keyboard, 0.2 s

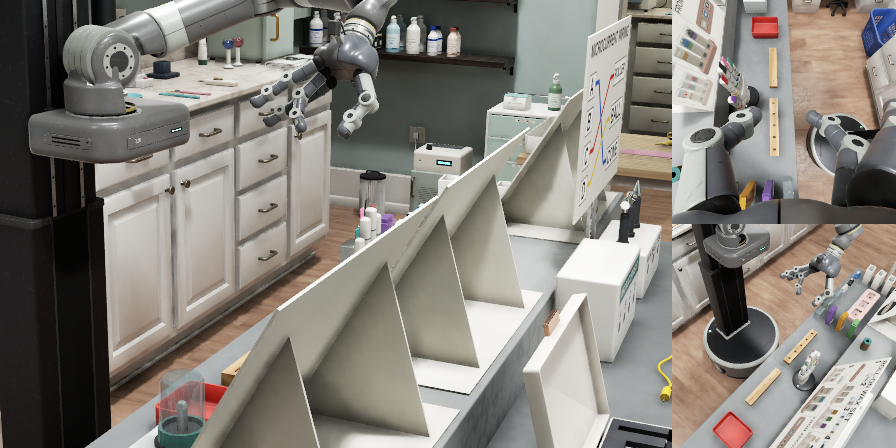R -13 362 1896, -30 74 -60, -89 1 46, 60, tips 0 -42 176, 30 124 157, 0 41 178, -30 125 157. Camera 1536, 1 27 96, 100 -2 0

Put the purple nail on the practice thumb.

esc
